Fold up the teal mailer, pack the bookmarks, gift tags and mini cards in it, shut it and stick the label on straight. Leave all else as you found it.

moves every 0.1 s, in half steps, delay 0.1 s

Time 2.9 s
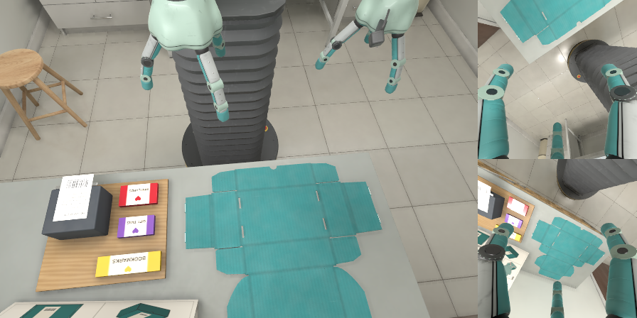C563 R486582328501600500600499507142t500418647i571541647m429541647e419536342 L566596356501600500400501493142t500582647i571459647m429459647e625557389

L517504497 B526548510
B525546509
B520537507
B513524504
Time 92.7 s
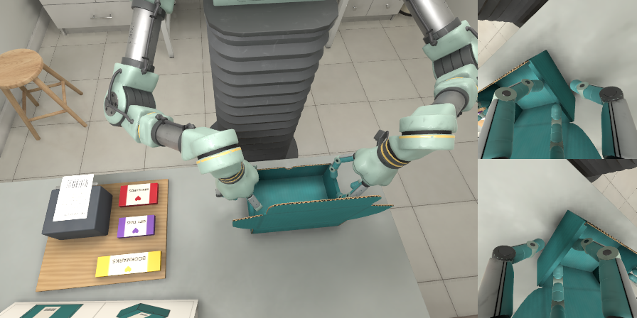C563 R508657306525597502596475510049t500468647i528517647m472517647e439620345 L569654312474597497596526509049t500532646i528482646m473483646e629607366

R513472501e512486484 Li500505501m497504501
R500462500i499497499e499478483 L502510504
R483466498i499502500m500502500e484478488 L503488506i500505501
R477478498i499504500m500504500e481486496 L502478504
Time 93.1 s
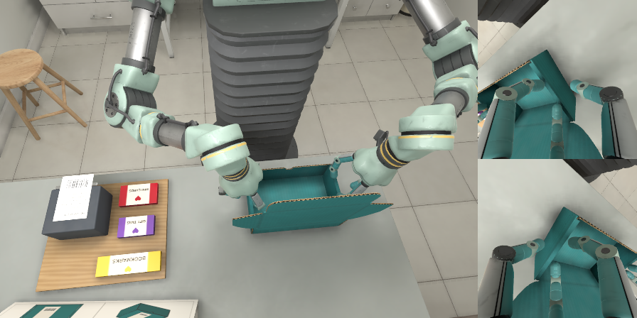C563 R509653306524597502597476510045t500468647i528511646m473512647e441619343 L569654312474597497596526509047t500532646i528484647m473484646e629607366

R482488499 L502478504i501504501
L499482504499500499500i500499500m500499500
Li499497499m502498499
Li500496499
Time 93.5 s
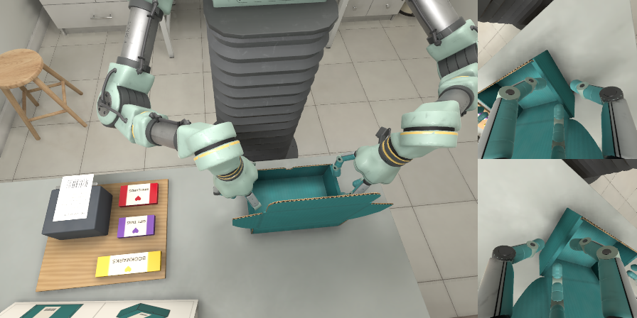C563 R506652305524597502597476510047t500468647i527515647m473516647e438617343 L569652312476597498597524510048t500532646i528487647m471486647e630605366

hold
Lm500499500
hold
L497498500
